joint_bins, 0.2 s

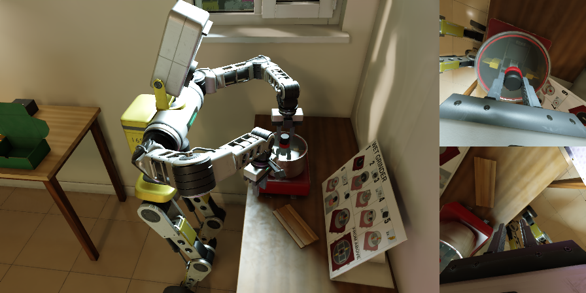R joints 127 38 -122 119 -67 71 97, 368 -140 222, 0 0 -100, -46 -89 0, 30. L joints 90 39 -80 105 -87 100 167, 427 141 222, 0 0 -100, 98 18 0, 35. Torso joints 424. Base. Camera 448 -844 1012, -21 73 -65, 97 23 -6

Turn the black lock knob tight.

128 128 128 128 128 128 128 70 127 128 129 128 127 129 87 58 128 128 128 128
